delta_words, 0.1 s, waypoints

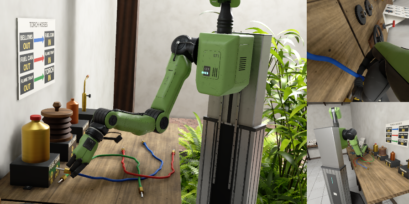R -243 517 1192, -54 84 6, -2 6 -100, 0, tips 16 36 106, 18 57 108, 7 45 62, -10 43 55. Base. Camera 558, 1 21 98, 100 -6 0

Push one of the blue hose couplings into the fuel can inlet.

R right 2 down 8 away 4 tipaway 2 cw 3 tipright 4 close 1t502507498i501494497m500500500r500499501 B500500500
